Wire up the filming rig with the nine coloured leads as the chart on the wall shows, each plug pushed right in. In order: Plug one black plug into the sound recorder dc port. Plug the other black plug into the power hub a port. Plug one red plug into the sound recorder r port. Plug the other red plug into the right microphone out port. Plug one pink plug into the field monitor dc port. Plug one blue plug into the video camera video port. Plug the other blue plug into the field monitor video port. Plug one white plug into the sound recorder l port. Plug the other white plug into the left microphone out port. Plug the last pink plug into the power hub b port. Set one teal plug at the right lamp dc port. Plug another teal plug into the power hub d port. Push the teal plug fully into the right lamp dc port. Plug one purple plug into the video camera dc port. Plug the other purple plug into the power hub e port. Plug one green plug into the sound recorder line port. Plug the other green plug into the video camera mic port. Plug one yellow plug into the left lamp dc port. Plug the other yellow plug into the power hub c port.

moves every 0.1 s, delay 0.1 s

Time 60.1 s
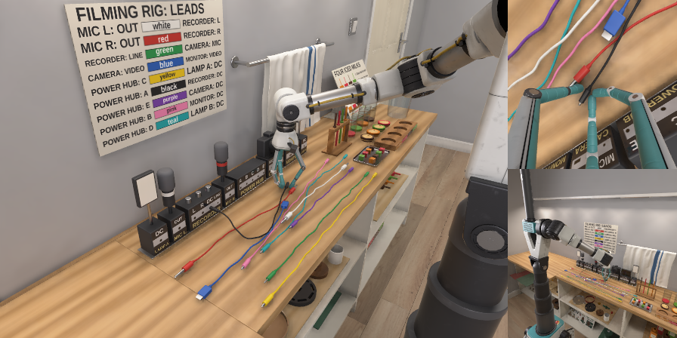C527 R524644506500600500404500528012t500476700i506503699m495503699e610547485

hold
Rt500503500i498499500m502499500
Rt500505500i496498500m503499500
Rt500505500
Rt500505500
Rt500503499i495499498m505499498
Rt500509497i488494495m513494495
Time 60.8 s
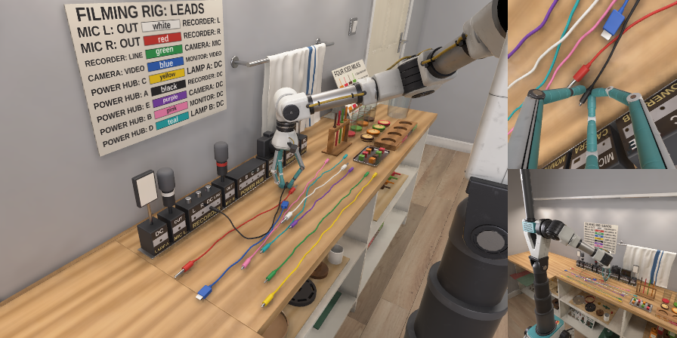C527 R524644506500600500404500528008t500481700i505502700m495502700e610547485

Rt500515494i480490490m520490490
R502499498t500516494i479489489m522489489
R502494498
R501483498m521488490
R500473499
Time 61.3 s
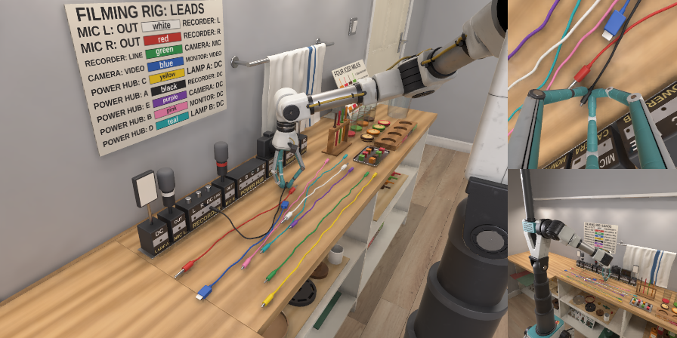C527 R524643506500600500404500528004t500484698i504502699m496502699e611546486

R500471499
R500476499
R500485499
hold
R500497498
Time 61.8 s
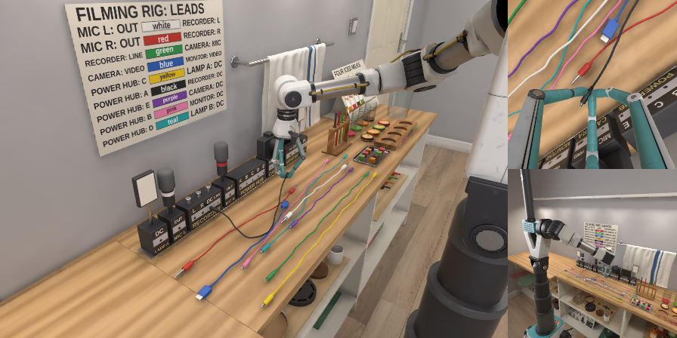C527 R524634506500600500404500528004t500484698i504502699m496502699e613543487

hold
hold
R498492495500497500500
R495485492501495500500
R491477487502490500500
R488474482504485499500
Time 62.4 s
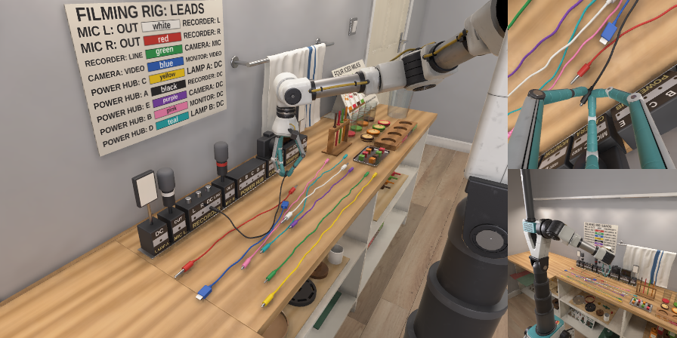C527 R523631505500600500403500525004t500484698i504502699m496502699e612543488

R484480476506476499500e491493503
R481488472509467500500
R481497470511460501500
R481501470511456502500
R481503470511455504500
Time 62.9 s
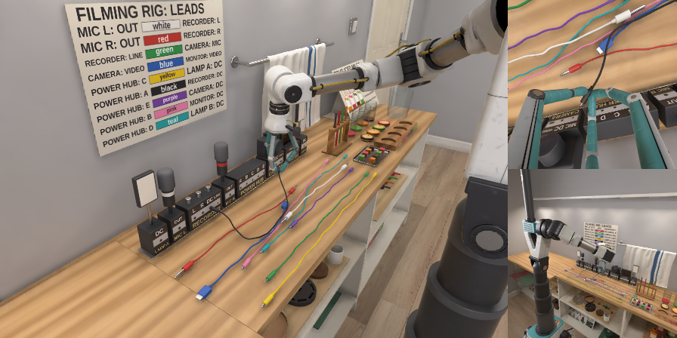C527 R515624495497599513403500477004t500484698i504502699m496502699e608541488

R481504471510455506500
R481508471508460506500
R482512473506468506500
R481517475504478505500
R480521480503486503500
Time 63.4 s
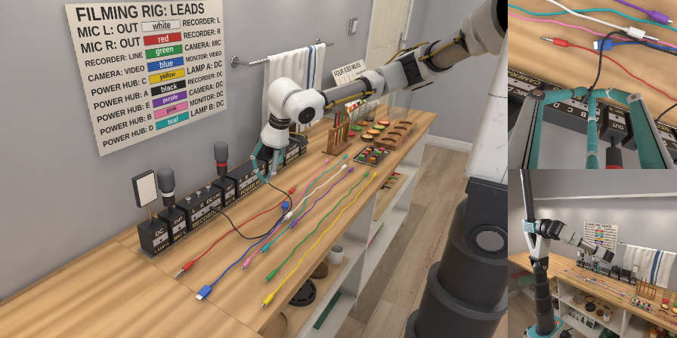C527 R505628483479596519434500425004t500484698i504502699m496502699e608544487

R481521489501492502500
R483518498501496501500e487505495
R487513504
R490508504
R494503503
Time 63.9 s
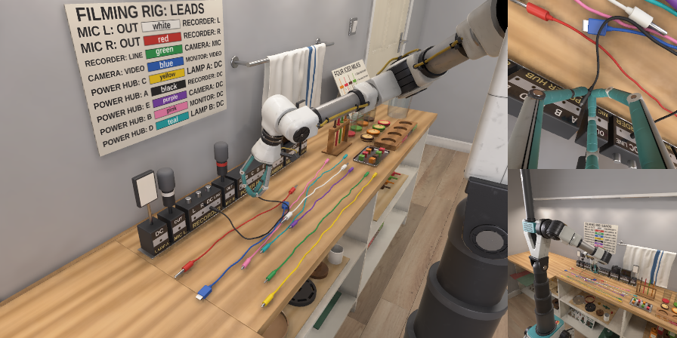C527 R497636480475595518442500418004t500484698i504502699m496502699e603547484

hold
hold
hold
R499499499500500501500
R498499500
